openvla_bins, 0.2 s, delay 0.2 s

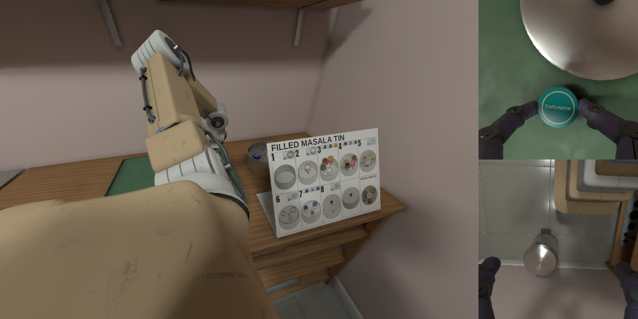R 300 437 33, 0 81 58, -26 -56 78, 126, tips 0 -74 146, 0 74 147. L -136 64 732, -20 68 71, 68 -43 60, 40, tips 0 28 146, 0 -28 146. Base. Head 75 35. Camera 501, 0 -81 -58

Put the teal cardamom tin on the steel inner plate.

128 128 128 128 128 128 255 128 128 128 128 128 128 129 111 116 128 128 128 50 128 128 128 128 128 128 128 128 128 128 128
